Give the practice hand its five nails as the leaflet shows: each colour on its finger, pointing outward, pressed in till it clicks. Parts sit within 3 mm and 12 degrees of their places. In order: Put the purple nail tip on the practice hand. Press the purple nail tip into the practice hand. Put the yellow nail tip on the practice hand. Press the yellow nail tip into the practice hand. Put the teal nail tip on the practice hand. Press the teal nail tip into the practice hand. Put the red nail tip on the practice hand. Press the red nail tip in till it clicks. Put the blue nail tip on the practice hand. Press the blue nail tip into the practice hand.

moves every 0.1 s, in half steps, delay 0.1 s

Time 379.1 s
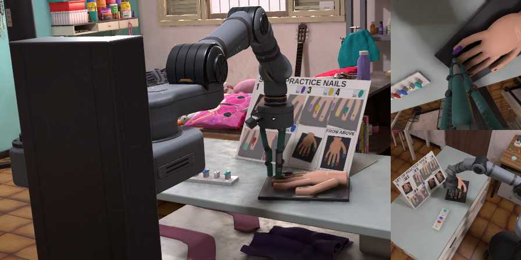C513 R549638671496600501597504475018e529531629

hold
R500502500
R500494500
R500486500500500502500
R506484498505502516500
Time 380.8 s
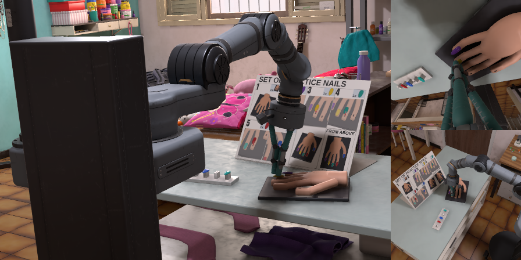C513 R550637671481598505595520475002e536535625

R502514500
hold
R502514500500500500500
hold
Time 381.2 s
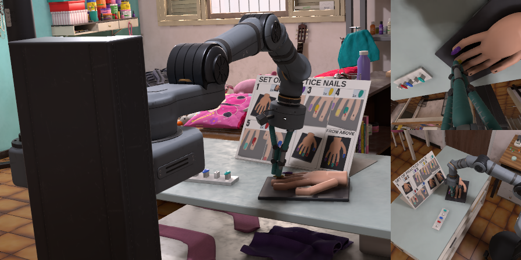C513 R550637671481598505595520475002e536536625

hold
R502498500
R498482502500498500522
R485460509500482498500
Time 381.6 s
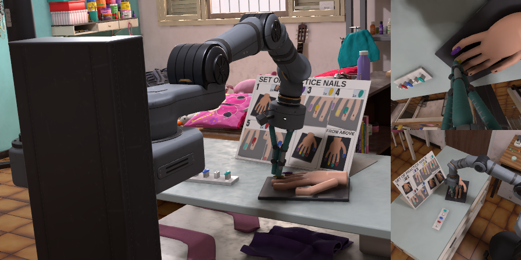C513 R551637671481598506595519475002e536535625

R465446515500462496500
R440452526502438494500
R424468536499420492500
R417486540498412494500
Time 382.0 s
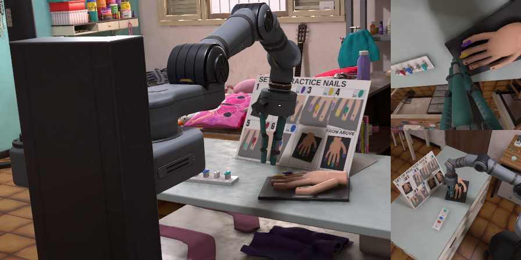C513 R544627674483599502599517502023e530528627

R415502540498410496500
R416518536498410498500
R420528536496414500500
R438532529496432500500
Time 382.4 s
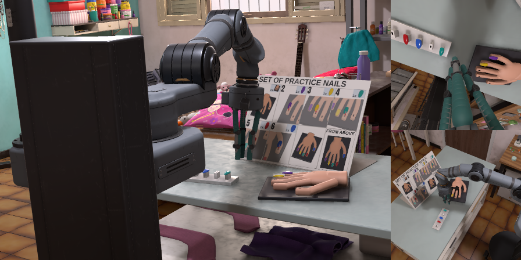C513 R525627683489599492576514564024e515533637

R457528519498452500500
R481516509500476500500
hold
hold
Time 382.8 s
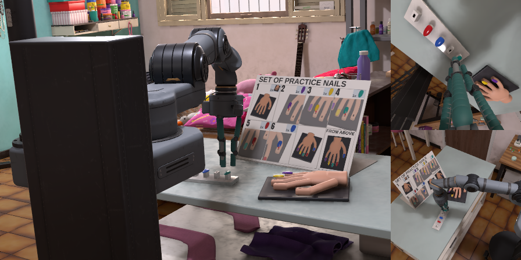C513 R515632687493599486546516587024e505543643

hold
hold
hold
hold
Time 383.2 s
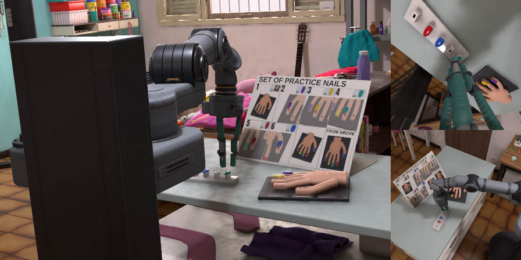C513 R515632687493599486546515587024e505543643

R500510498
R498520498
R498522498
R498520500
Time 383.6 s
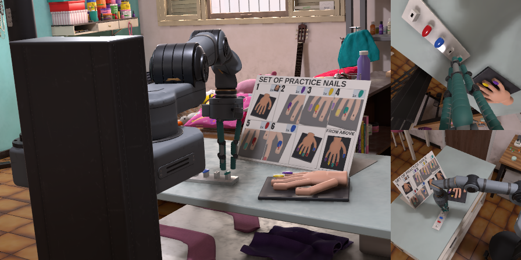C513 R515635687493599486546515587024e505544643

R500514502
R500508502
R500504500
hold
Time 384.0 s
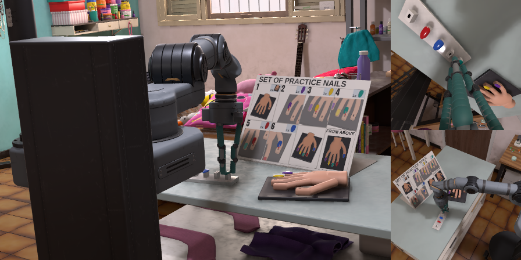C513 R515638687493599486546515587024e505547643

hold
hold
R500500500500500500490
hold
hold
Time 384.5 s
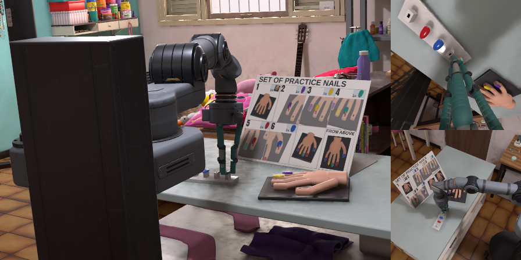C513 R515638687493599486547515587024e505547643

hold
hold
hold
hold
R500500500500500500506
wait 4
R500488500
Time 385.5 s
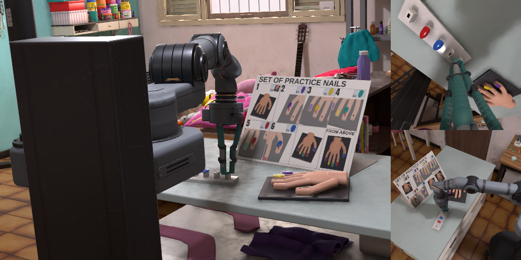C513 R515638687493599486547515587018e505547643

R504476500500502500500
R515460491500518500505
R532448476502538500500
R555450462504560498500
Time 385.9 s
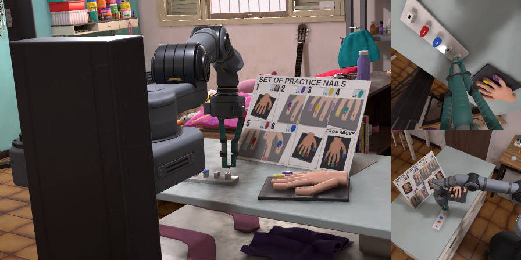C513 R517632686493599488555514582018e506542642

R571460451502580498500
R576478446502588500500
R576494446502590502500e568460443
R578510446500590504500e568480445
